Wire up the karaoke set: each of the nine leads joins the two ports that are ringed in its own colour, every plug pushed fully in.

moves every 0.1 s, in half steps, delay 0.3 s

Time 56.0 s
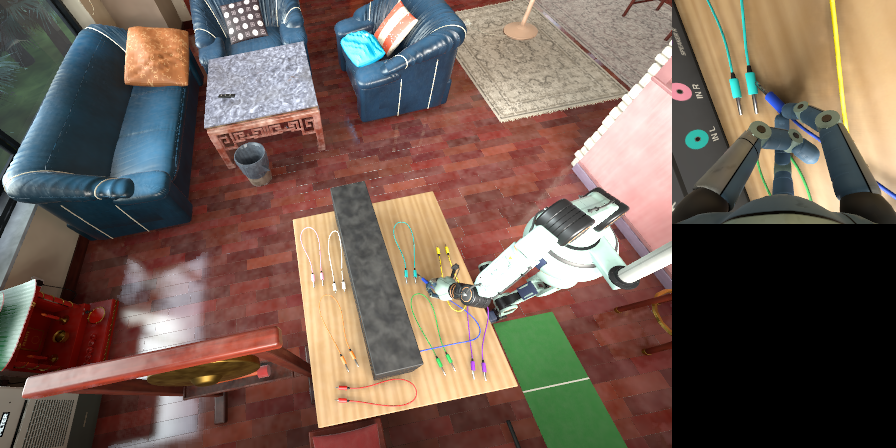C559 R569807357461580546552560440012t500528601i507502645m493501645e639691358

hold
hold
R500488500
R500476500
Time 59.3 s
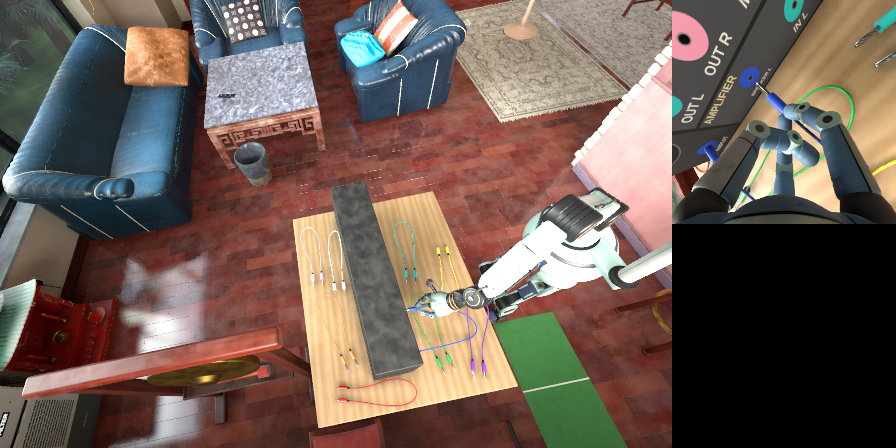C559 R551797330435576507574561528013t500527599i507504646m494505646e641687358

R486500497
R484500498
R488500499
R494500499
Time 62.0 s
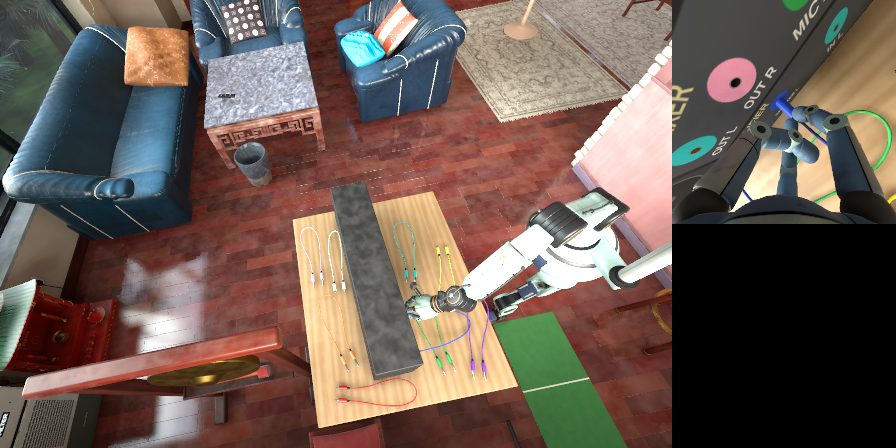C559 R538795327437577506575559529028t500528602i509516647m490516646e636694358

hold
Ri497502500m505501500
Ri495508499m508504499
Ri492512498m510506499
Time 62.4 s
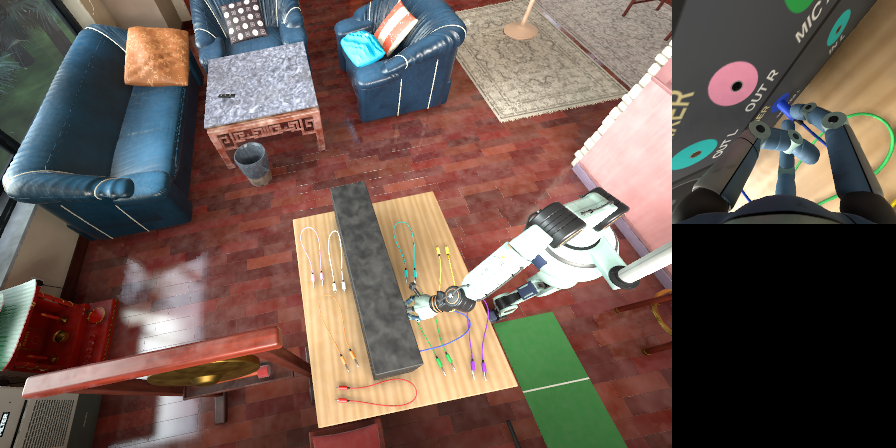C559 R537795327436577506575560529023t500528602i510508647m488511647e636695358

Ri490514497m512506498
Ri487513495m512506496
R506504505i485509493m513504494
R521498512500494498500
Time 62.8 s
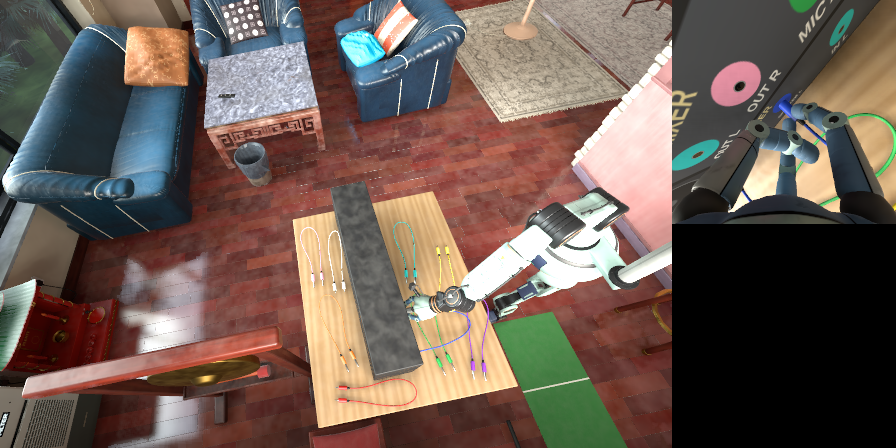C559 R537795327436577506574560529026t500528602i511514648m491515648e636695358

R540490524500482496500
R547480547499464494500
R545476569497450494500i507490503m497493499
R533482582490444495500i510484504m493493501
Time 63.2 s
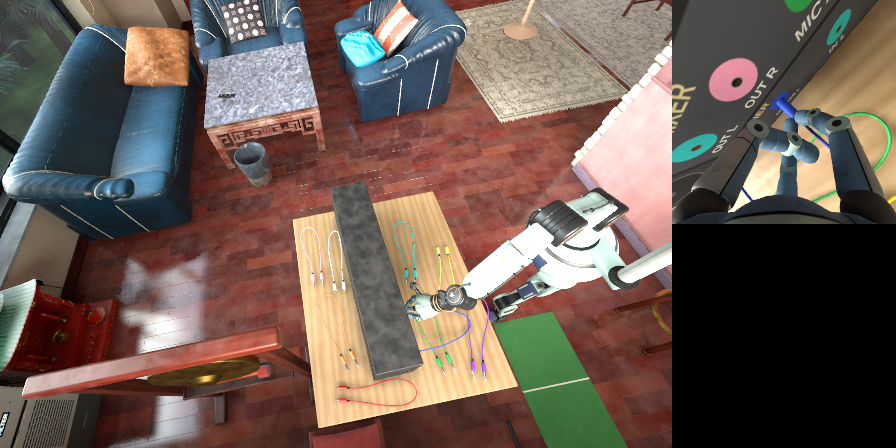C559 R541794328436577501573559534030t500528603i502522644m494518647e638690361

R523492589487444493500i510484503m491495502
R514498592487446493500i505492500
R506502591487448491500m497498500
R496506592487446491500m498499500
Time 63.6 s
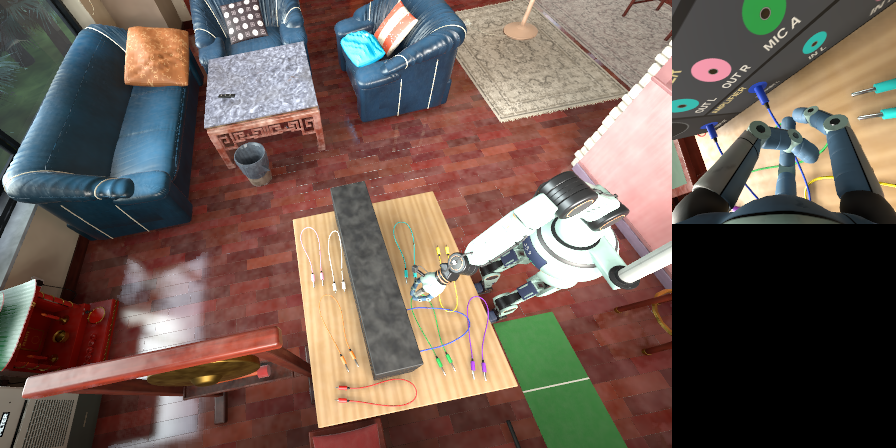C559 R548790344444579473557560557022t500528603i510511647m490510647e640679378

R490512593489444491500
R486516591493442491500i501500500
R485520585497440492500
R487524567501450494500
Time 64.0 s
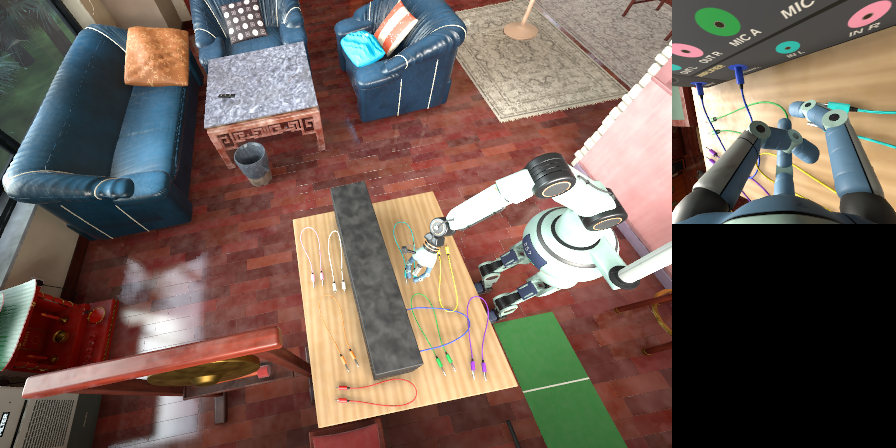C559 R549791363465578448535562570023t500528602i513508647m487508647e634684395

R488526551502464496500
R492526533502480496500
R496524520500492496500
R497516508500498498500
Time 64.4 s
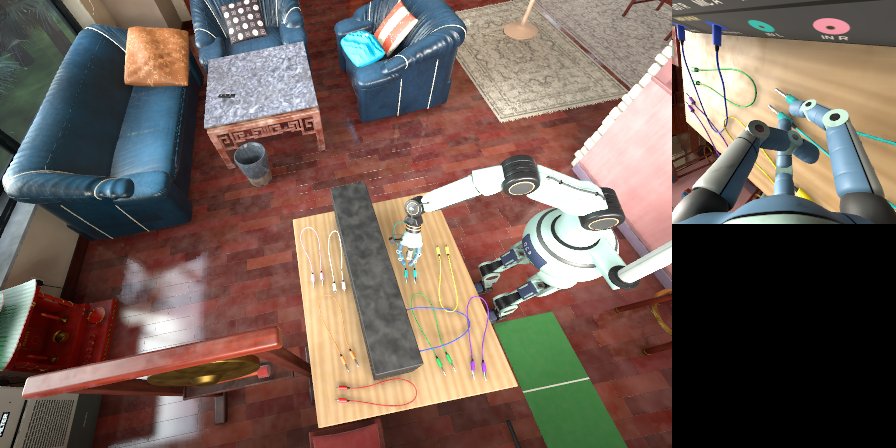C559 R546796378491579440510561579023t500528602i513508647m487508647e624700406

R498508502
R500504500
hold
hold
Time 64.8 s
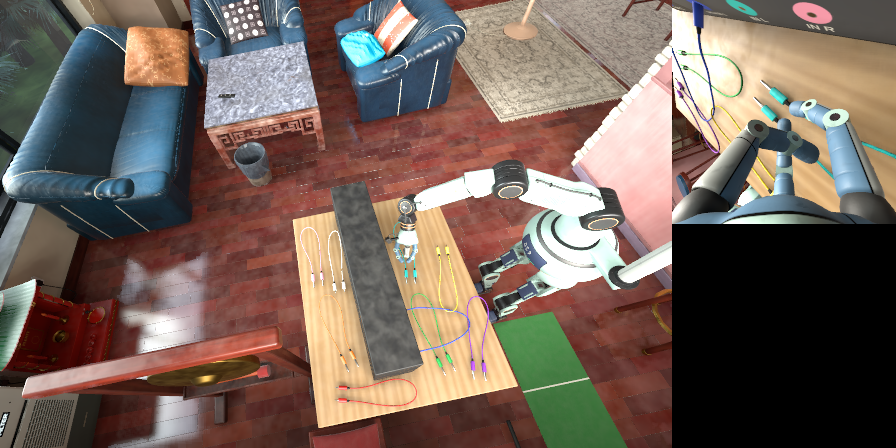C559 R546800381494580440508560579023t500528603i513508647m487508647e622705407

hold
R502508482500494500500
R502516466500490500500
R501522472500492500500
R500524486
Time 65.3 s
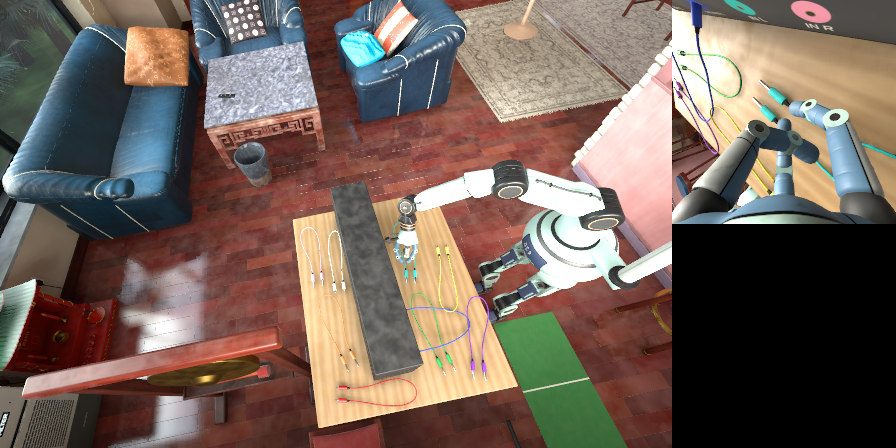C559 R546800381495580440507560579023t500528602i513508647m487508647e622706407

R500522498
R500518500
R502512500
R504508500
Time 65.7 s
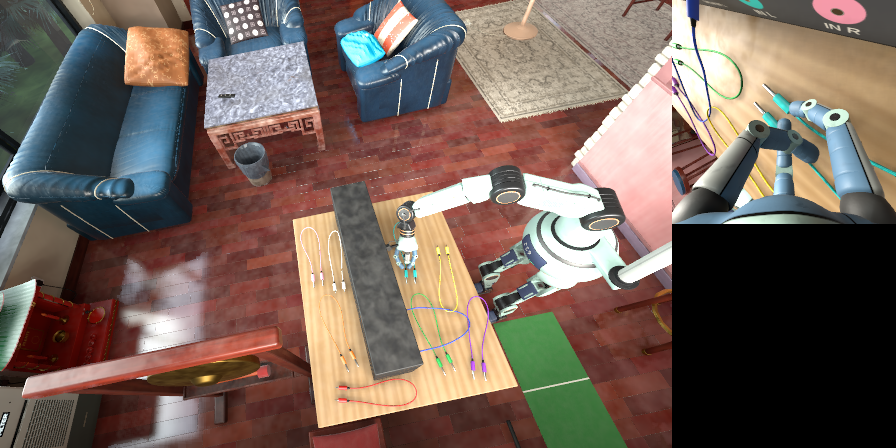C559 R546805376498580440504560580023t500528603i513508647m487508647e620710405

R502504500
hold
hold
hold
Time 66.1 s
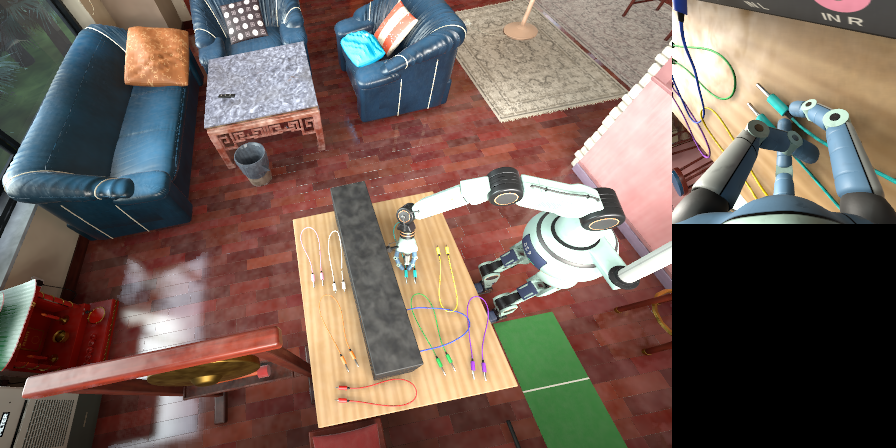C559 R547807376497580440504560580023t500528602i513508647m487508647e620710405

Ri492495499m508495499
Ri490494497m510494496
Ri490494496m510494496
Ri490495495m509495495
Ri487494492m512494493
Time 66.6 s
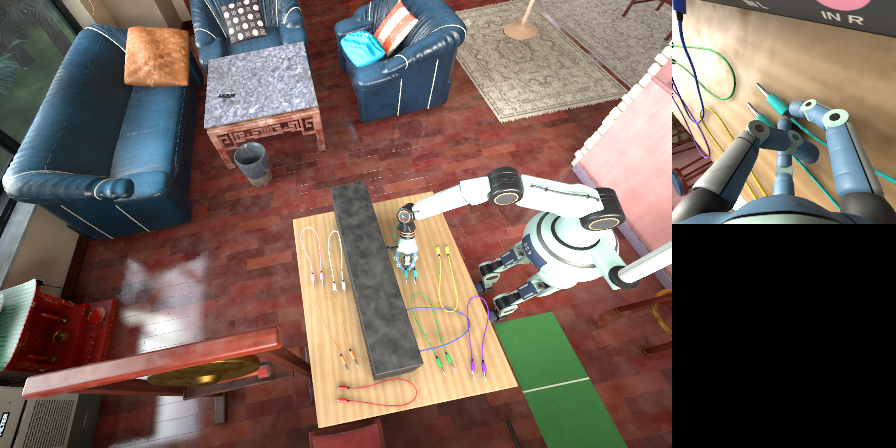C559 R547807376497580440504560580019t500528602i510506647m490506647e620710405

Rt500500498i486495491m514495491
Ri485497491m515497491
Ri483500491m517500491
Ri482502491m518502491
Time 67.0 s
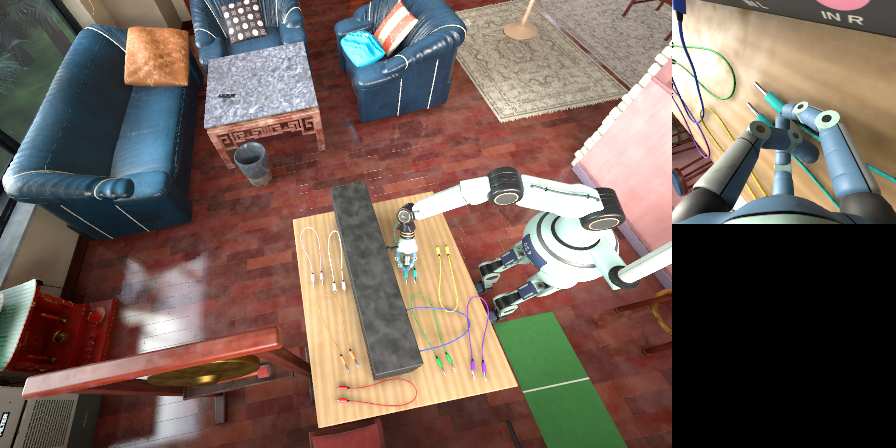C559 R547807376497580440504560580012t500528603i507501645m493501645e620710405

hold
hold
hold
R500488500
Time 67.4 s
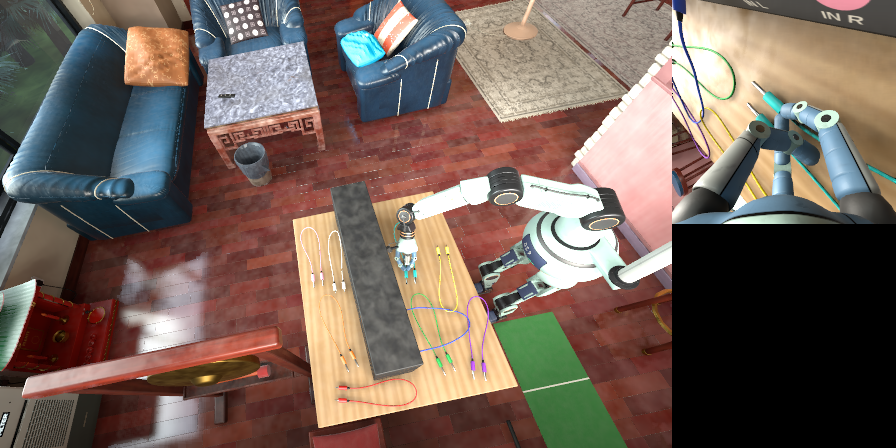C559 R547807376497580440504560580012t500528601i507502645m493502645e620710405

R500476500
R500468500
R500464500
R500472500
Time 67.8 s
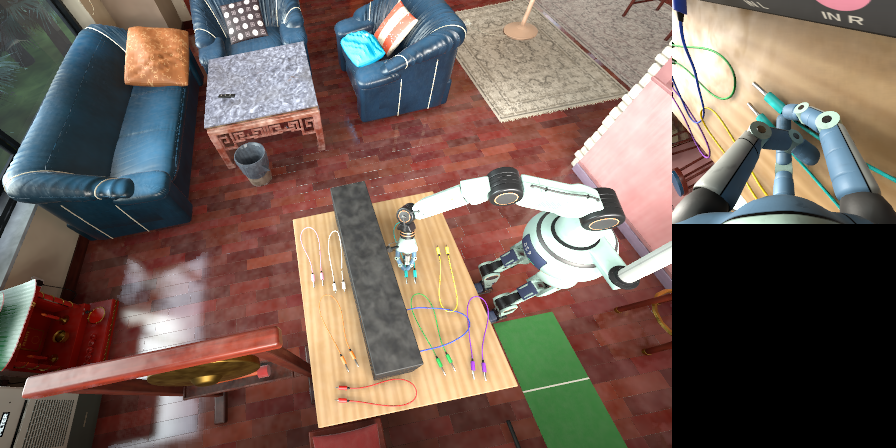C559 R546806376497580440504560580012t500528601i506503645m494503645e620709405

R500482500
hold
R500498500
hold
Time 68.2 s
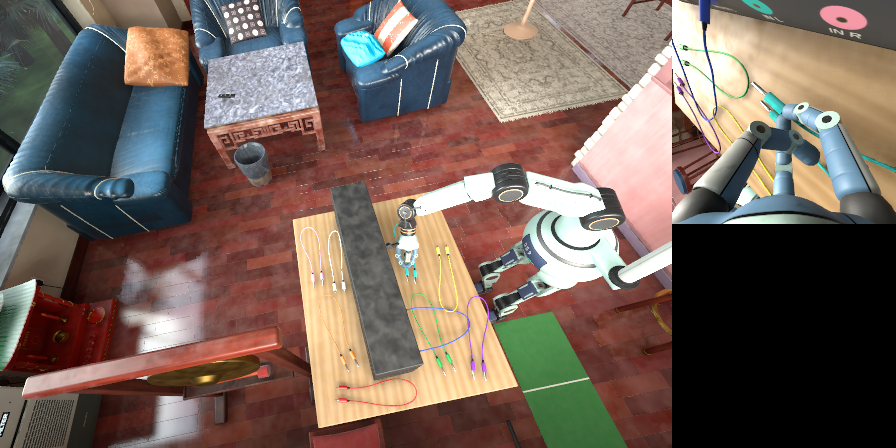C559 R547799376497580440504560580013t500528601i506503645m494503645e622705405

hold
hold
hold
hold
hold
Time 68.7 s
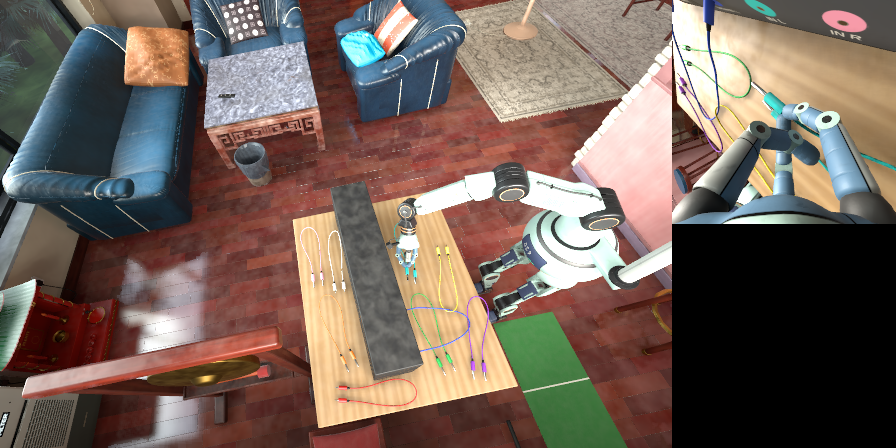C559 R547799376497580440504560580012t500528601i506503645m494503645e622705405

hold
hold
hold
hold
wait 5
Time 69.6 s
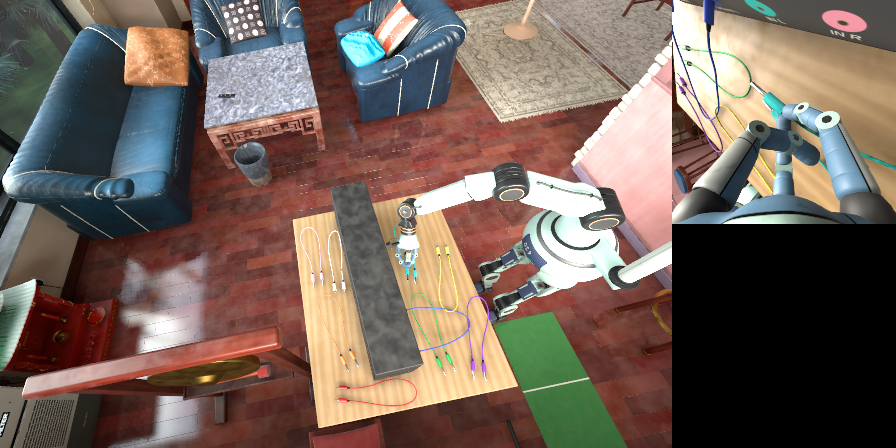C559 R547799376497580440504560580012t500528601i506503645m494503645e622705405

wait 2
R505484494498508500500
R507470487496520496500
R510472479493540489500
R513482473490558483500
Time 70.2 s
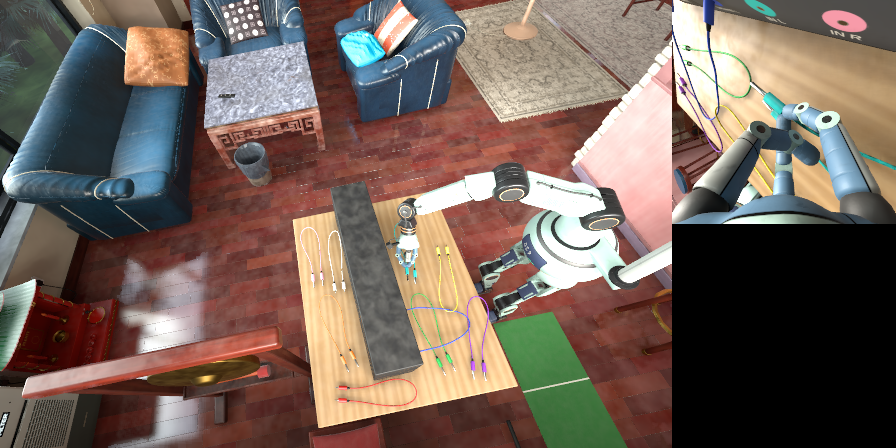C559 R547798376497580440504560580013t500528601i506503645m494503645e623703405

R513488473488566481500
R511494473488568479500
R511498473490568479500
R509500473490570479500
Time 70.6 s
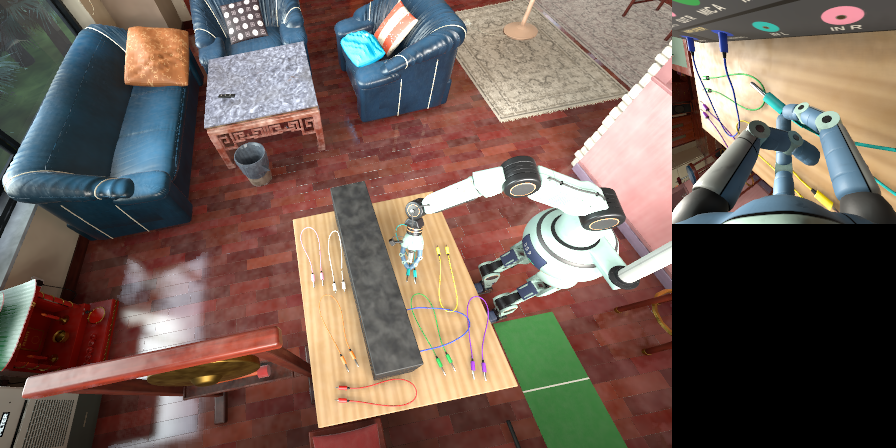C559 R549793371483577438536563568012t500528601i506503645m494503645e628692402

R505504470490570479500
R503508470492568479500
R497510472494556483500
R491512473493542489500
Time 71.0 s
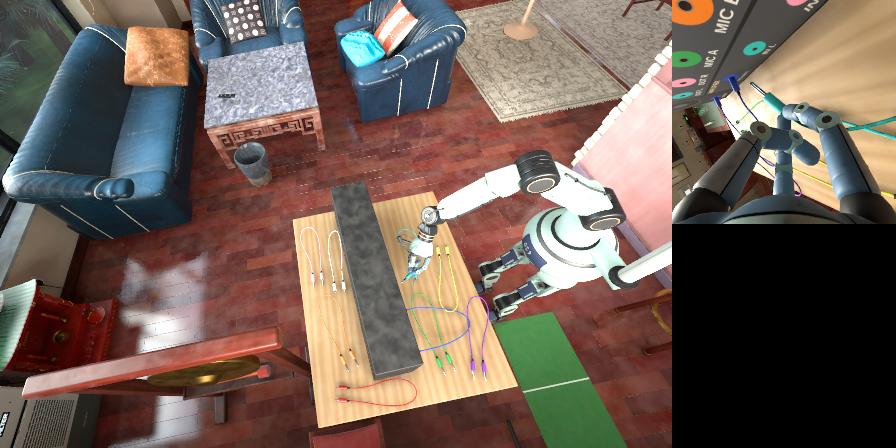C559 R550793365464576446574559533013t500528601i506503645m494503645e634683396

R486514480495526493500
R485514486498514498500
R487510493
R492504497
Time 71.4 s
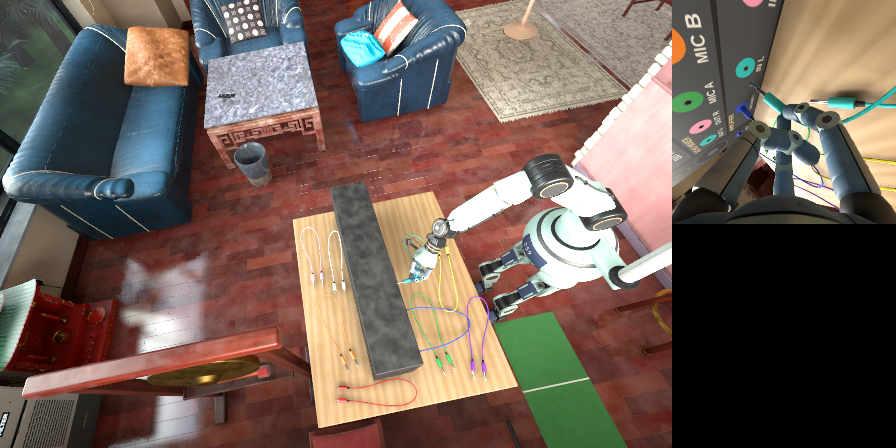C559 R549795359454578457586550498013t500528601i507503646m494504645e635683390

hold
hold
hold
hold
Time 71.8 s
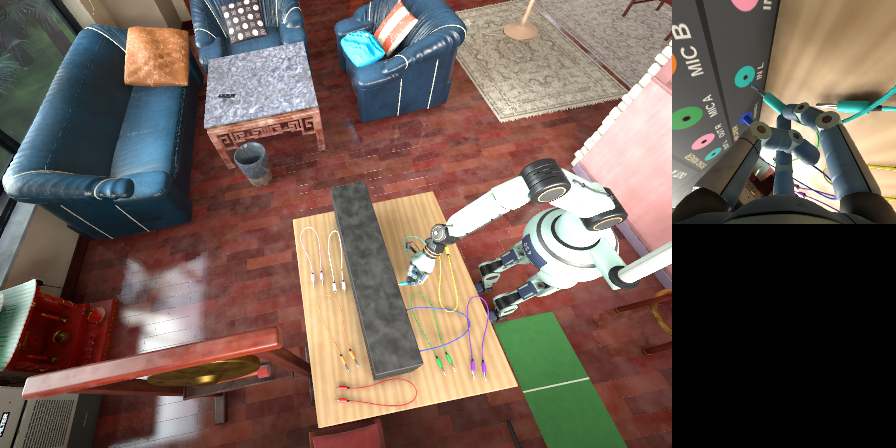C559 R546797358452578459586550494012t500528601i506503645m494504645e633684389

R494500497500500496500
R488500497501500492500
R488500497501500494500
R490500497500500496500
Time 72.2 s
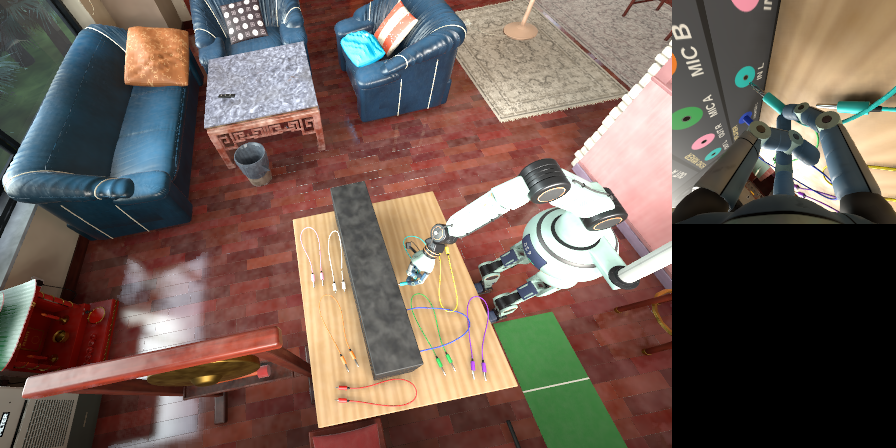C559 R546797358453578459587549494013t500528601i507503646m494504645e633685389

R490500497
R488500497
R486498497
R484500496
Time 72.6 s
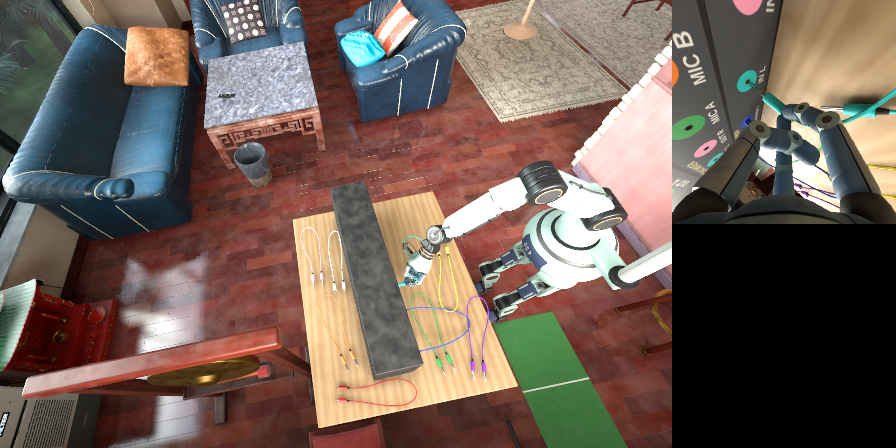C559 R544797357456580459589546494012t500528601i507503646m494504645e632686389

R488500499
hold
R498498500
hold
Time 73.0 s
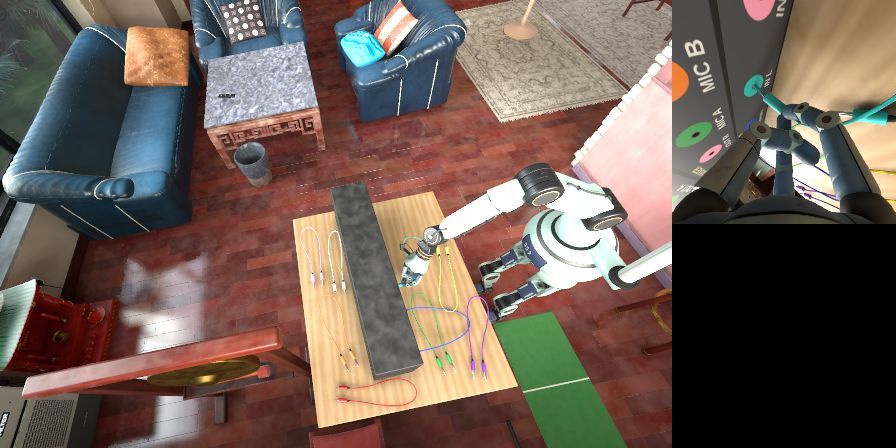C559 R541797357456580459589546495013t500528601i507503646m494504645e631688388

hold
hold
hold
Rt500500501i485499492
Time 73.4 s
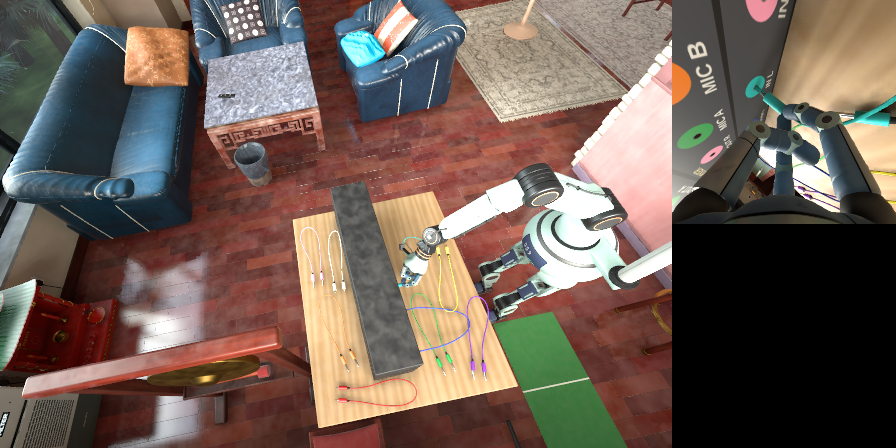C559 R541797356456580459589546494013t500528601i507503646m494504645e631688388

Rt500499499
Rt500499498m514499493
R496500500500500504500t500500501
R490500499499502508500
R484500498499502512500m514497492
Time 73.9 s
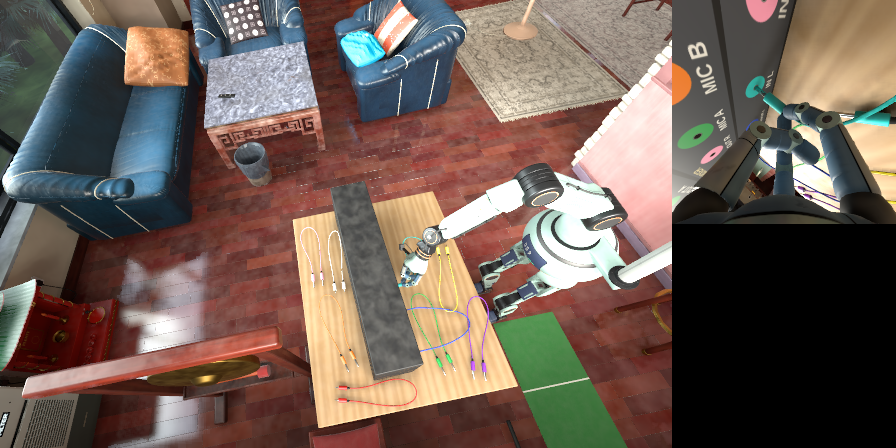C559 R541797357456580459589546494012t500528600i507504646m494504645e631688388

R476498495497502512500i485495491
R470498495497502510500m514493491
R470498497
R466498494
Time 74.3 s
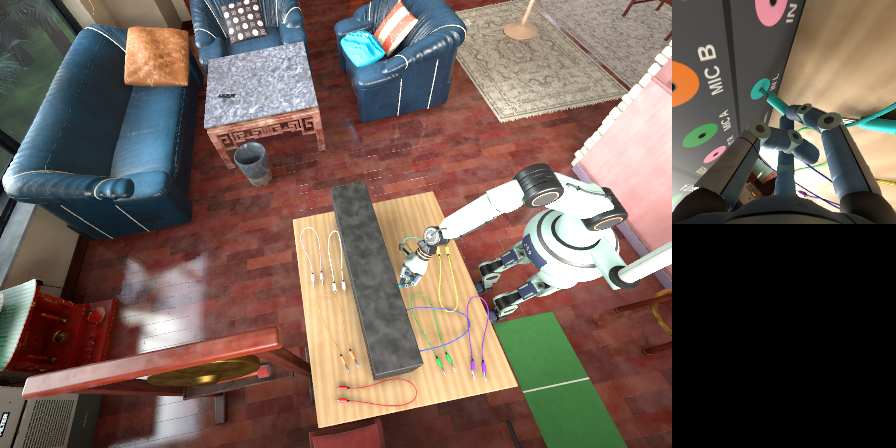C559 R538796356450576459585552493016t500528602i507507646m494508646e630689388

R469500493500502502500
R473504493
R484500496
hold
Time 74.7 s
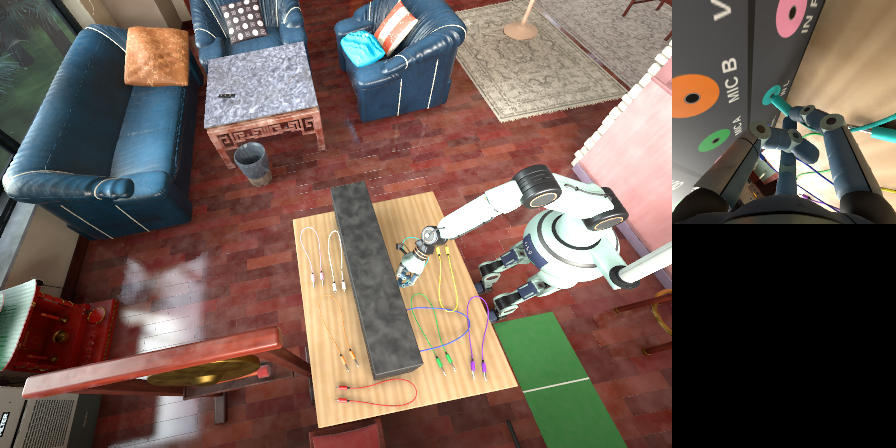C559 R534796356449575459584553492020t500528602i507511647m494511647e629691388

hold
Ri503502500m494503500
Ri504502500m491505500
Ri506502500m489506499
Ri504500500m490505500
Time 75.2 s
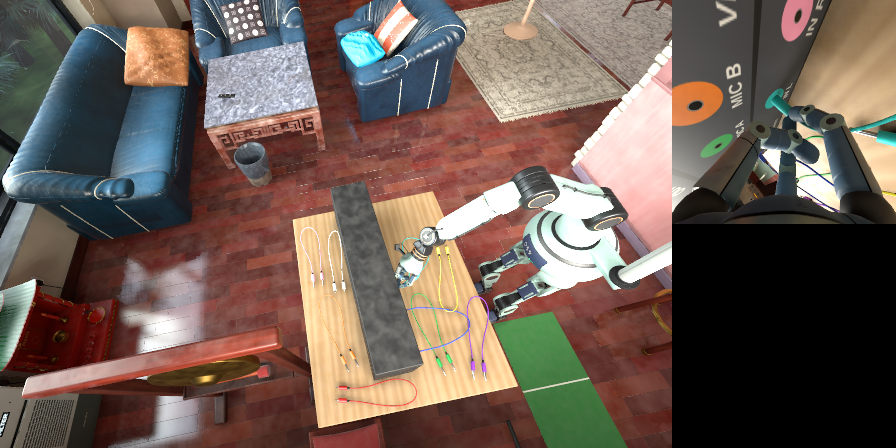C559 R534796356449575459584553492022t500528602i507512647m493512646e629691388

Ri503497502m499500501
Ri499495502m505497501
Ri495494501m507496501
Ri490495499m506497500
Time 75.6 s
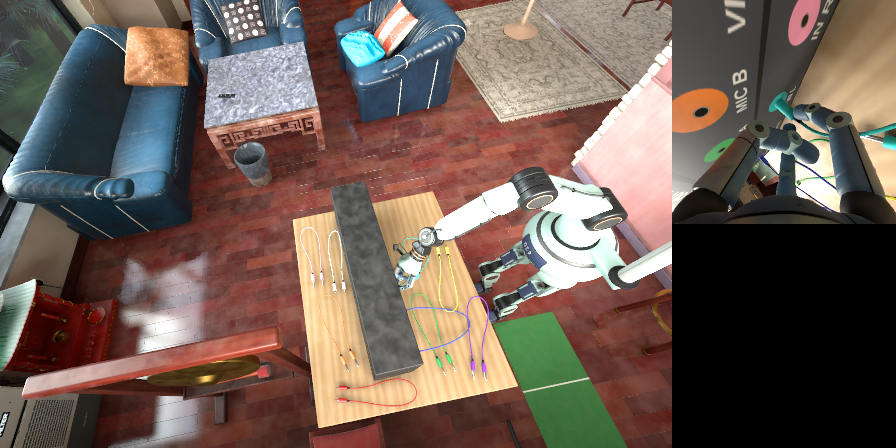C559 R532796356448575459584554492032t500528602i513514647m483518646e629692388

Ri486497496
Ri484499493m506497498
Ri485503492m509496497
Ri488507493m512496495
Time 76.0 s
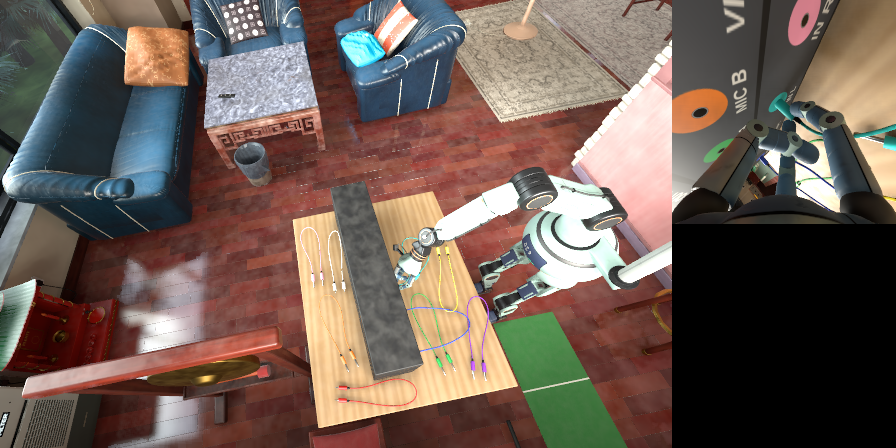C559 R532796356448575459584554492025t500528602i511510650m487515648e629692388

R502498498502498500500i490510493m515495493
R524492505504492500500i490511493m517494491
R549484513508484501500i489510493m518493490
R569482530519464510500
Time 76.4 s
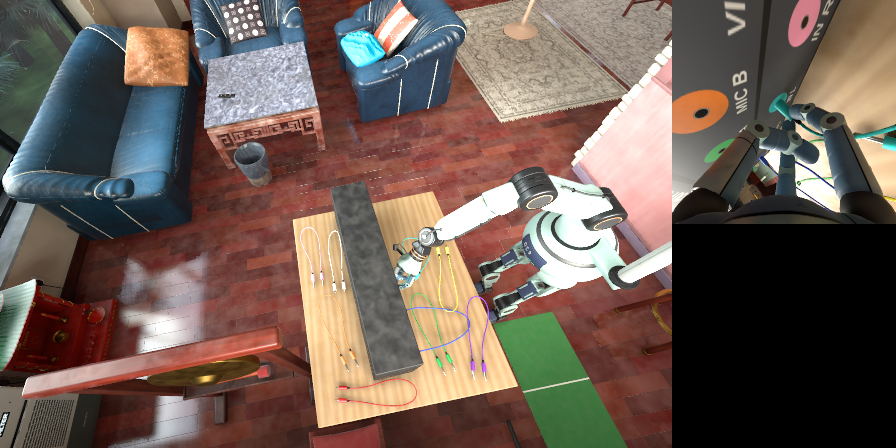C559 R532796356448575459584554493026t500528602i510512647m488515648e629691388

R584484543528446519500i508488504m489502505
R587494554530438523500i511486505m484502507
R582506557528438523500i510487504m485502507
R569518554524448519500i504494501
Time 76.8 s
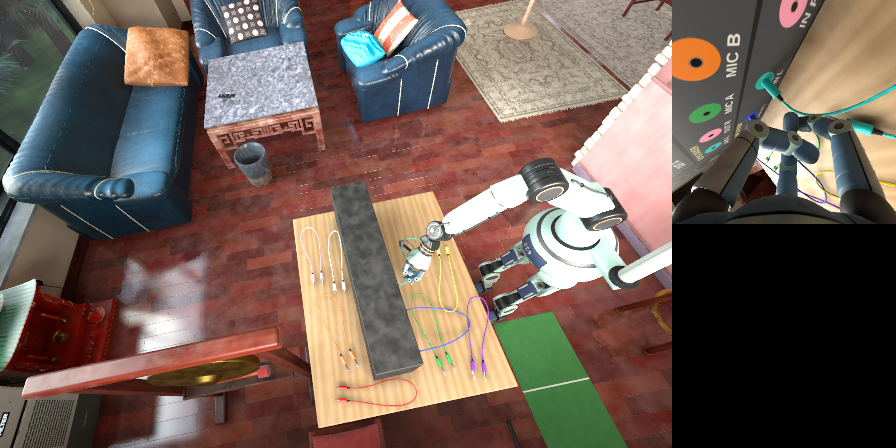C559 R547792362453577457577560522022t500528602i503521643m502507640e635682392

R552524542517462512500m497499501
R533528528510478503500i501499500
R516526516t500500501
R507520509
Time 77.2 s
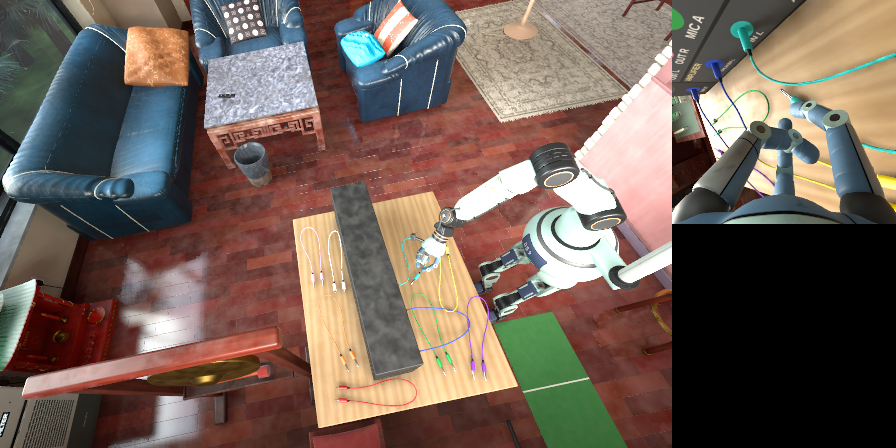C559 R562795372459578454553562558023t500528602i513509647m488508646e639677398

R504512502500500498500
R500504500
hold
hold
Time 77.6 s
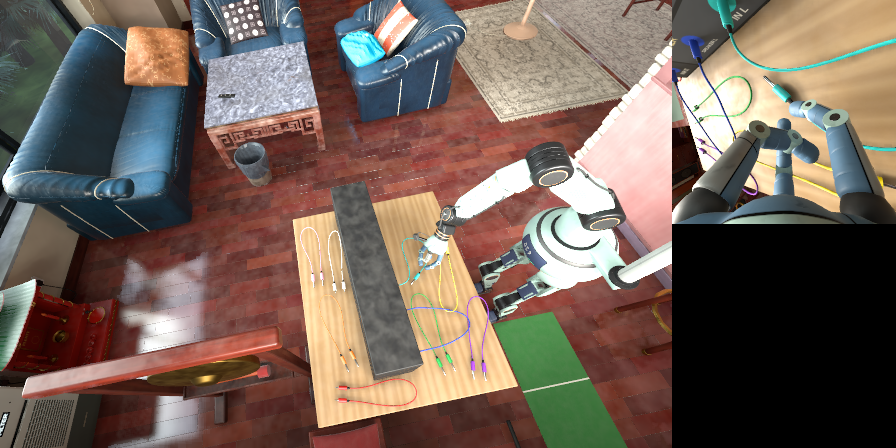C559 R564800375461580454551561561023t500528603i513508647m487507647e637679399

hold
R489508489
R480516478500502500500
R482524480
R491524491
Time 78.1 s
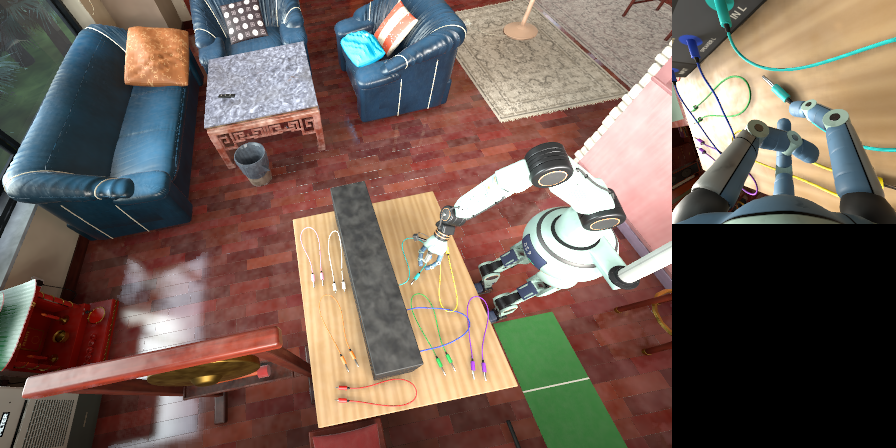C559 R564800374461580454551560561023t500528603i513508647m487507647e637680399

R498522498
R500518500
R500512500
R500508500
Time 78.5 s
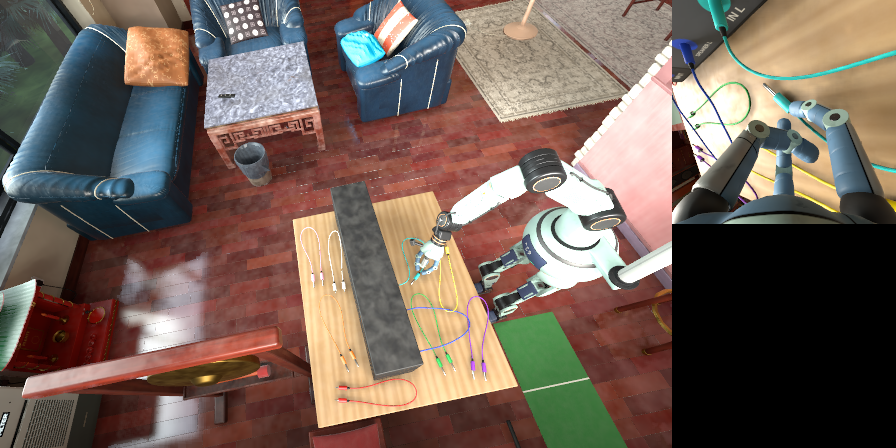C559 R561805371461580454552560560023t500528603i513508647m487507647e633684397

hold
hold
hold
hold
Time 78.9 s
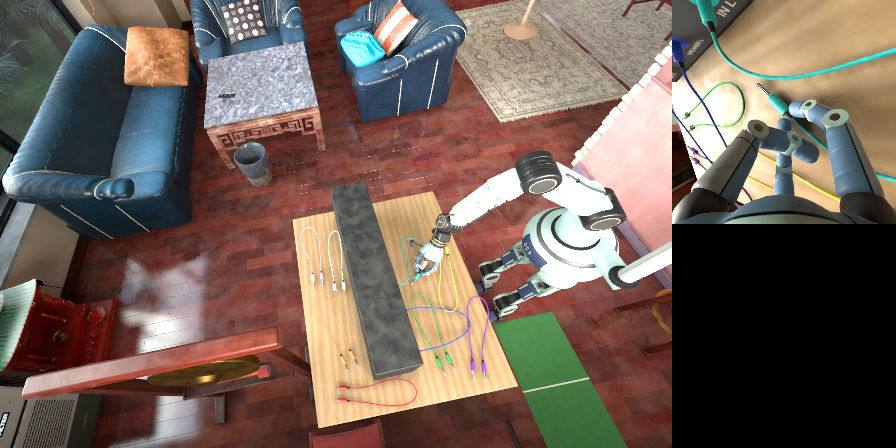C559 R561807371461580454552560560023t500528603i513508647m487507647e632685397

Ri492495499m509495498
Ri490494497m510494497
Ri490494496m509495496
Ri492495495m507496496
Ri488495493m511495494
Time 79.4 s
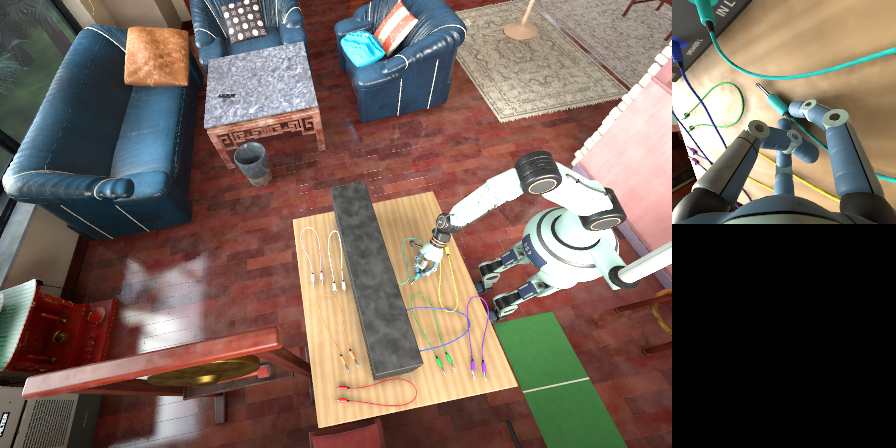C559 R561807371461580454552560560018t500528603i510506647m491505646e632685397

Rt500500498i486495491m514496492
Rt500500497i485497491m515498491
Ri484499491m517500491
Ri482502491m518502491
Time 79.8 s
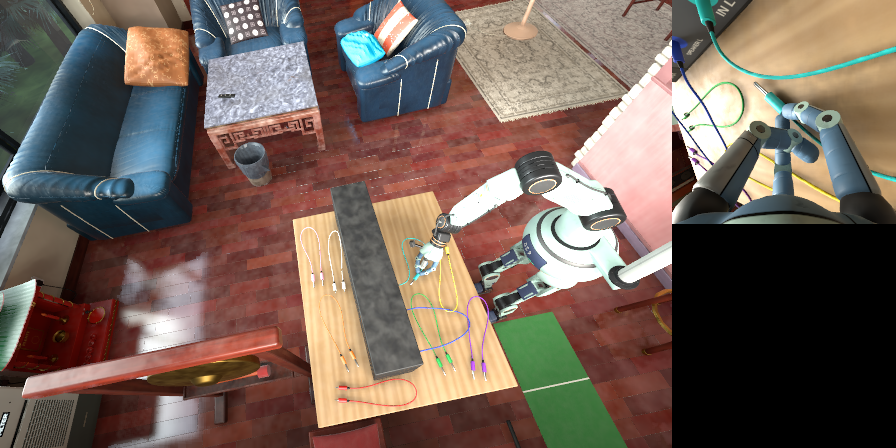C559 R561807371461580454552560560012t500528603i507501645m493501645e632685397

hold
hold
hold
R500488500
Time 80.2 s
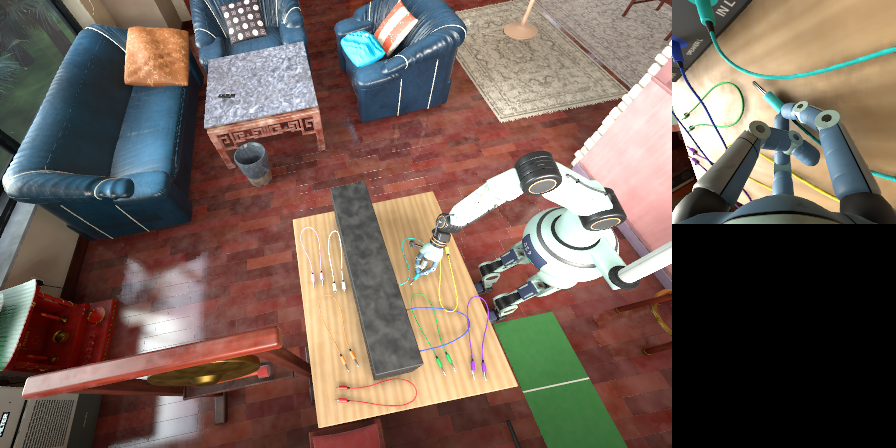C559 R561807371461580454552560560012t500528600i507503645m493502645e632685397

R500476500
R500468500
R500466500
R500472500
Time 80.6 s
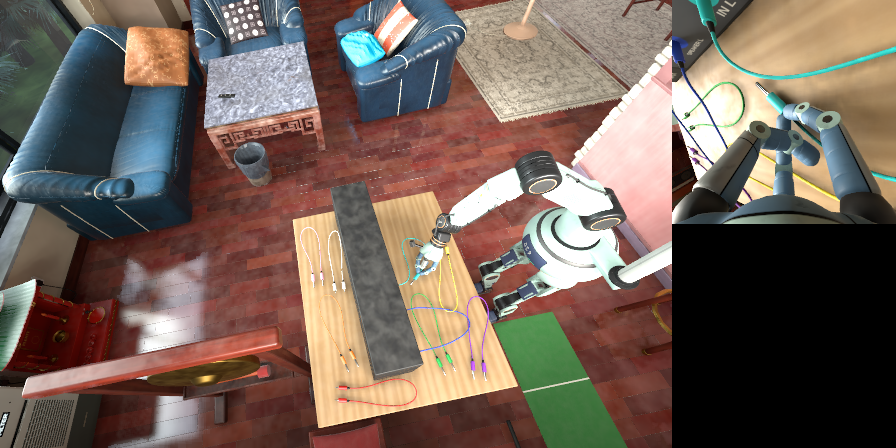C559 R561806371461580454552561560013t500528600i507504646m493504646e634684397

R498484500
R500492500
hold
hold
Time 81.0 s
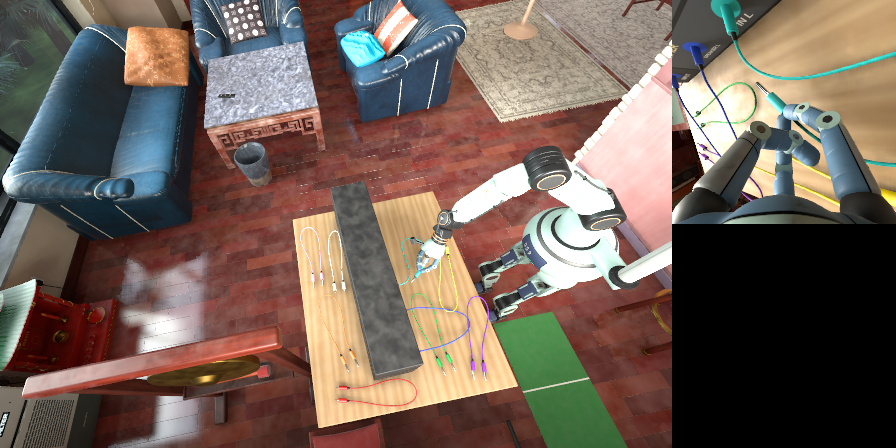C559 R561799371461580454552561560013t500528600i507504646m493504646e636680397

hold
hold
R501480490502502502500
R504458478504506504500
R509444457507514507500
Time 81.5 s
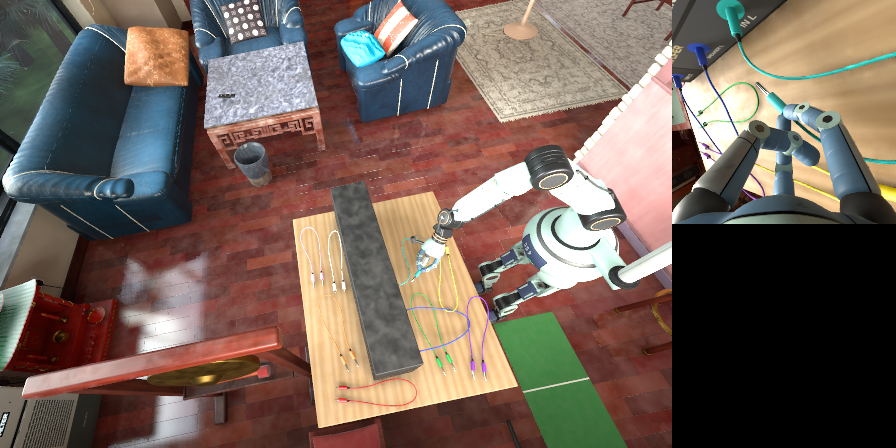C559 R561799371461580454552560560013t500528600i507504646m493504646e637680397

R511442437509522507500
R512446423510526505500
R511454417510528505500
R510460413508528505500
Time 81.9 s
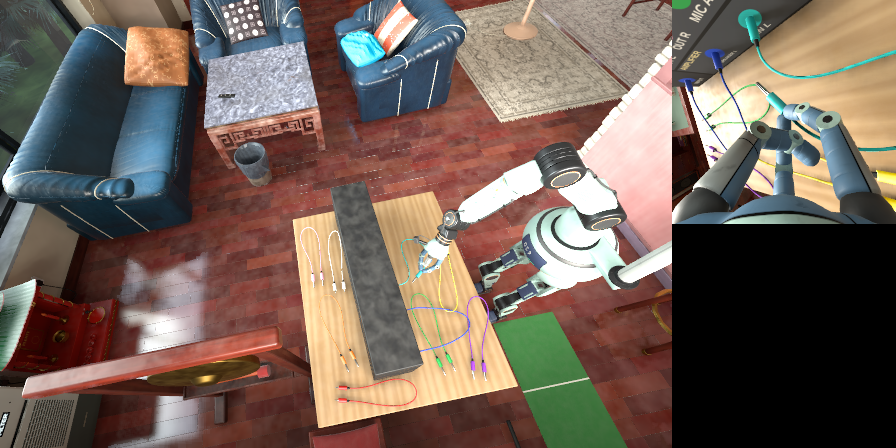C559 R562789364454580460554560558013t500528600i507504646m493504646e646671390

R506464412506526503500
R502468408504526504500
R498474405502528502500
R488480404500532502500
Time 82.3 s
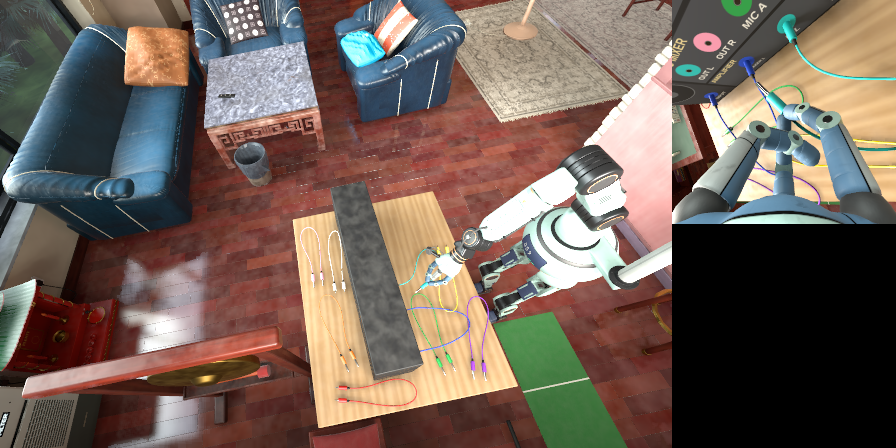C559 R564779346445580476564559550013t500528600i507504646m493504646e654666379

R482488408500534502500
R474500425498528502500
R470508446498522502500
R471510471498514502500
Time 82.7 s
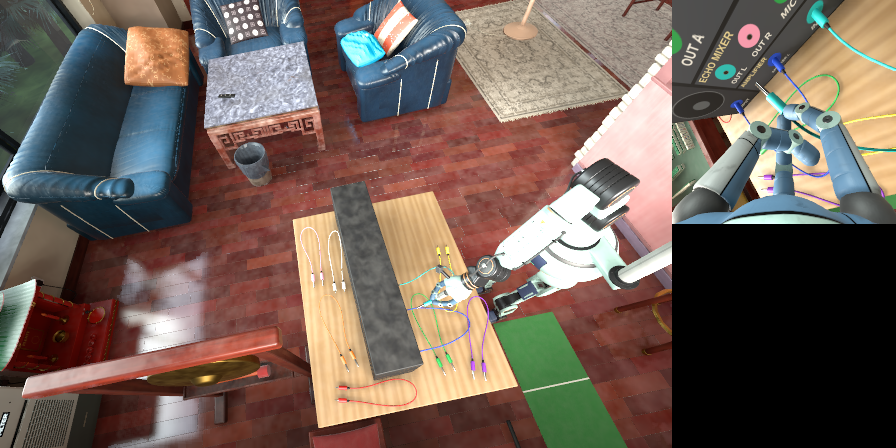C559 R562774326439579490572560534013t500528600i507504646m493504646e655670366

R477510485498506502500
R485508494
R490504497
R496502500500500502500
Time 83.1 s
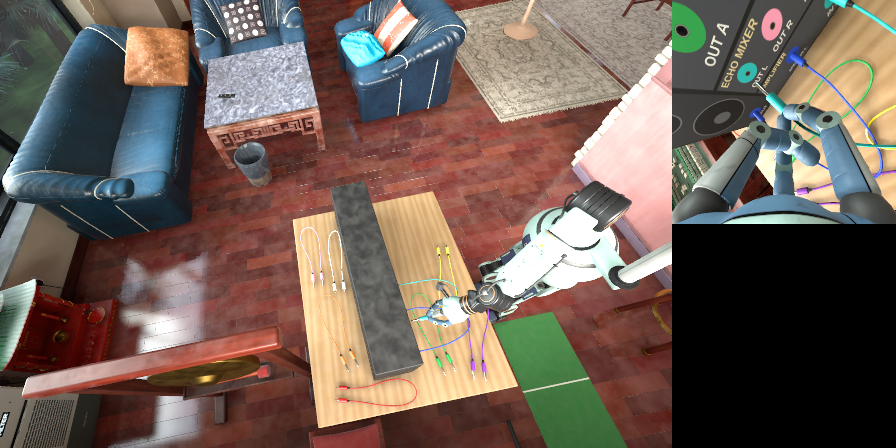C559 R556776316438579498576561523013t500528600i507504646m493504646e651677359

hold
hold
hold
R494498499
